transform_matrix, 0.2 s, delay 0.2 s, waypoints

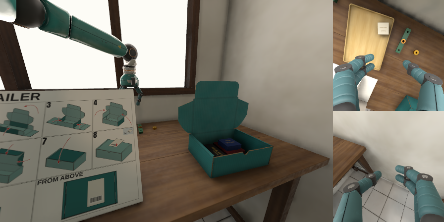R 589 -286 177, 78 0 -63, 1 -100 1, 30, tips 0 -24 145, 12 23 147, -12 23 147. L 435 601 181, 1 14 -99, 100 -9 0, 63, tips 0 41 145, 12 -40 146, -12 -40 146. Base. Head 46 14. Camera 173 67 284, 68 69 -24, 72 -70 0
right matrix: 0.628 0.012 0.778 0.589 0.017 -1.000 0.002 -0.286 0.778 0.012 -0.628 0.177; gripper: 0.030; thumb: 0.000 -0.024 0.145; index: 0.012 0.023 0.147; middle: -0.012 0.023 0.147
left matrix: 0.093 0.996 0.011 0.435 0.986 -0.094 0.137 0.601 0.137 -0.001 -0.991 0.181; gripper: 0.063; thumb: 0.000 0.041 0.145; index: 0.012 -0.040 0.146; middle: -0.012 -0.040 0.146
base: 0.000 0.000 0.000
head: 0.798 0.245

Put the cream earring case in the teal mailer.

right matrix: 0.621 0.012 0.783 0.589 0.020 -1.000 0.000 -0.286 0.783 0.016 -0.621 0.177; middle: -0.012 0.022 0.147
left matrix: 0.076 0.997 0.009 0.433 0.986 -0.077 0.149 0.640 0.149 -0.003 -0.989 0.148; gripper: 0.064; index: 0.012 -0.039 0.146; middle: -0.012 -0.039 0.147
head: 0.795 0.245
